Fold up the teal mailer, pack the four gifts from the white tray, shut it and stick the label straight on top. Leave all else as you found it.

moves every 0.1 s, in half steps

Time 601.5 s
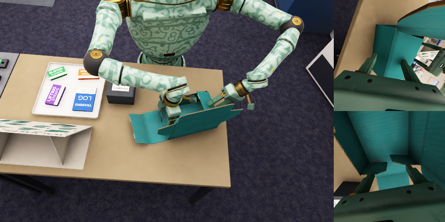C562 R513730364484599494531500405087e452667384 L567729379433572480432430479068e645674447

hold
hold
R494518501 L490498491497500492494
L481496485493500485480
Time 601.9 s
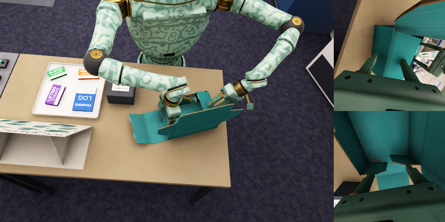C562 R513730364484599494531499405087e451667384 L566729378434572479430431480066e645673446

L479500481493500479500
L485506482494498473500
L491512483492494463500
L495516485490492453489
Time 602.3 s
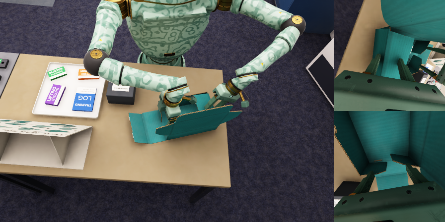C562 R512730364483598494531500405088e452667384 L564729375451583474418446482048e640666440

R496518501 L499520482488492449500e451446447
L503522483488490449500
L507528481484486450500
L511536480482486452492
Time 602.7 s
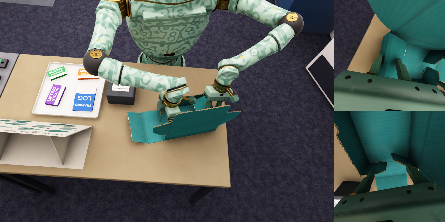C562 R512730364483598495531500405088e452667384 L565733372490592461404480478031e629656429

L513540480481486457500
L509530482476486463500
L510524486475490472500
L511518490478494477500
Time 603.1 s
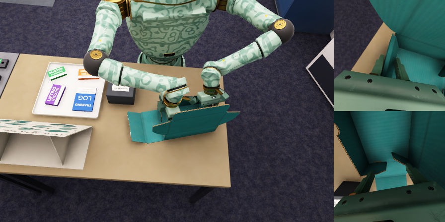C562 R512730364483598495531500405088e452667384 L566739369515584447404499472030e618656420

L510508496485496482500
L510498500494498487484
L512496502498500488500
L515496504500502490500
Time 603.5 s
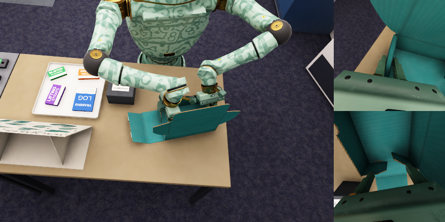C562 R512730364483598495531500405088e452667384 L568738370520578441404504473017e615656419

hold
L506502497503496491492
L502502498
L497502496503496495495
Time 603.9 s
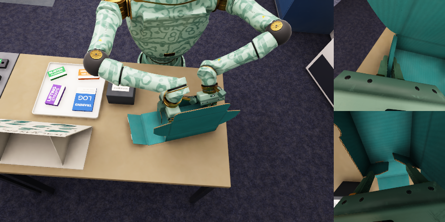C562 R512730364483598494531500405088e452667384 L568738370522578442404507473011e614656418

hold
L497504496
L497504496503496493504
hold
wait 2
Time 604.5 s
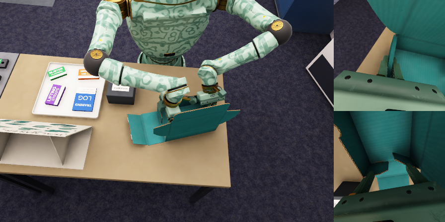C562 R512730364483598494531500405088e452667384 L568738370521578442404506474010e615656419

L499510496503494493507
L499514496
L500516498501496496507
L500520498e493518493
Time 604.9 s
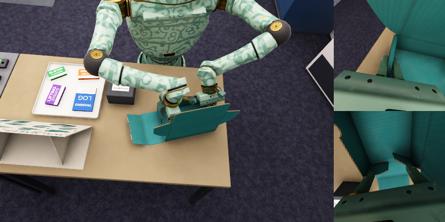C562 R512730364483598494531500405088e452667384 L568739369522578442404507473012e614656418

L502524498501496496507e499528494
L502526500e499530494
L502522500
L502518500503496495500
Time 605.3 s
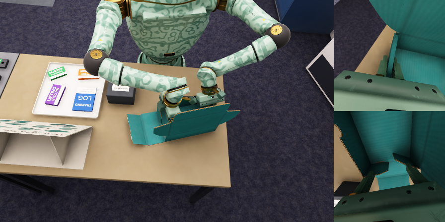C562 R512730364483598495531500405088e452667384 L568741369521578441404506473013e616660419

hold
hold
hold
R498500502 L502516500503496495490
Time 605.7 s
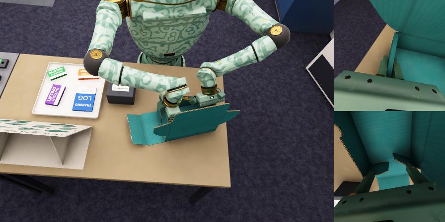C562 R512730364483598495531500405088e452667384 L568741369521578442404507474012e616661418

R498480502 L502518500
R498446500
R498428500 L506518501502496489497
R500448500
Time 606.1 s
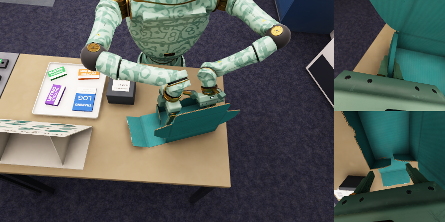C562 R512719364484599495531500405088e451661385 L568741369519578441404504473009e617661419

L506518501504496489500
hold
R500502498
hold
hold
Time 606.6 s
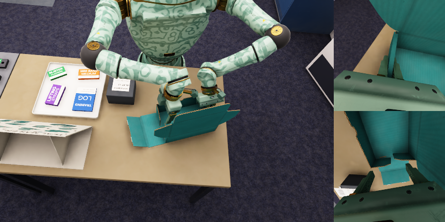C562 R512718364483598495531500405088e451659385 L568741369520578441404504473010e617661419

R474500488499534496460
R446498478497568492460
R433496474496580490460
R435496476496582490461
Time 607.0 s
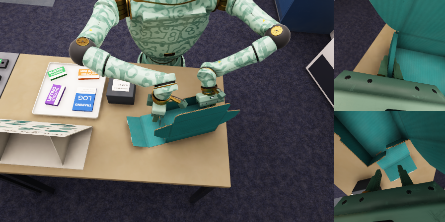C562 R501718360487599499484497401031e443657387 L568741369520578441404504473010e617661419

R437498474496584490500
R437498474497582492500
R437496474497582492500
R435496472494584491500
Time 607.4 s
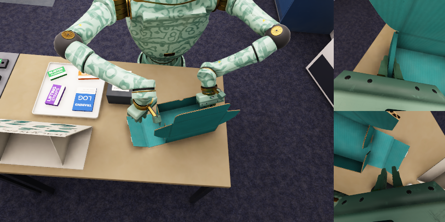C562 R487717355494600502429497430016e431654391 L568741369520578441404504473010e617661419

R435498472494582491500
R437506474497576492500
R439530475499556492500
R440560477499530494500
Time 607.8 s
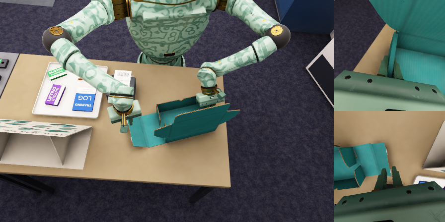C562 R475719351500600500405500469016e420655396 L568741369520578441404504473010e617661419

R444580481501512494500
R455588485501504494500
R474586490501500494500
R493576497501498494500
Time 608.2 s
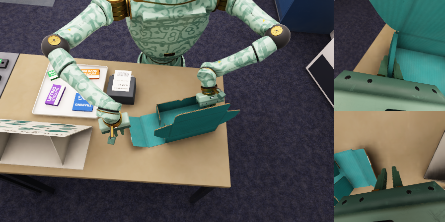C562 R466739348505600502404506474016e415665398 L568741369520578441404504473010e617661419

R504552499
R504526499
R502510500
hold
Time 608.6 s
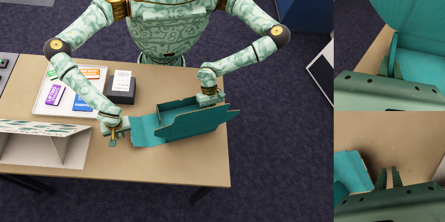C562 R466745348506600502404507474016e415669397 L568741369520578441404504473010e617661419

hold
hold
R521502505501500496500
R542502509502500489500
R550496510507498479500
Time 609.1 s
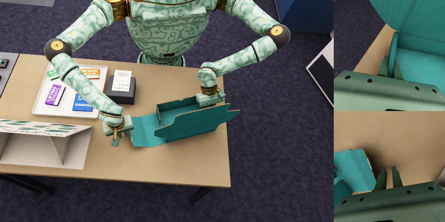C562 R471745349510599502404510474016e416670397 L568741369520578441404504473010e617661419

R546486511510498464500
R547478513514500451500
R549474514517500443500
R547468515518500438500
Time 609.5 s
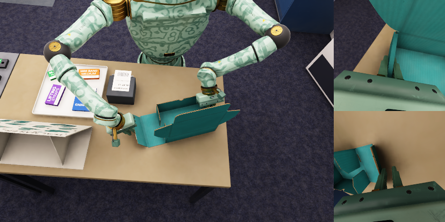C562 R481740352541590511413543476016e413674399 L568741369520578441404504473010e617661419

R544464511517500441540
R551468514511500458540
R559476517506500477540e507506495
R566482518502498489521
